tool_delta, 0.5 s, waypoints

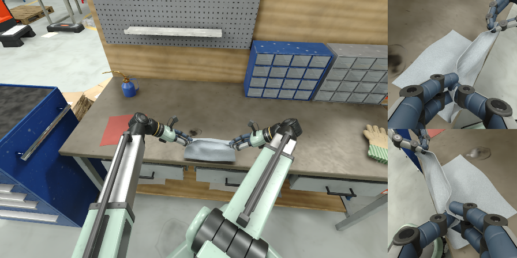R 175 659 529, -75 64 19, 44 26 86, 0, tips 0 -4 145, 12 4 147, -12 1 147. L -25 659 552, 75 64 15, 40 -26 -88, 0, tips 0 3 144, 12 0 146, -12 1 146. Camera 1549, 0 72 69, 100 0 0

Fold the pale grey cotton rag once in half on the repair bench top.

R496541520503497546500t500529480i500475486m500476485 L499461523503501449500t500474482i500522486m500520488
